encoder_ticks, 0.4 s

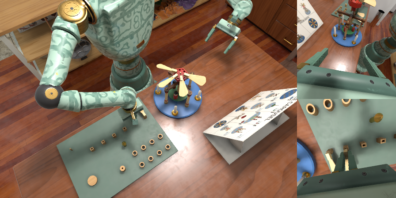R joints 76 62 -110 116 -140 73 -121, 356 -298 819, 3 -2 -100, -27 -96 1, 11. L joints 49 59 -53 87 -86 86 70, 454 255 945, -6 -77 -63, -100 9 0, 110. Torso joints 363. Base. Camera 716 -517 1765, -35 33 -88, 75 66 -5
2909,2752,800,3368,453,2879,673,11,2601,2716,1441,3035,1066,3029,2846,110,363,0,0,2048

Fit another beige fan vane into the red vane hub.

3032,2799,836,3474,513,3024,620,0,2601,2716,1441,3035,1066,3029,2846,110,363,0,0,2048
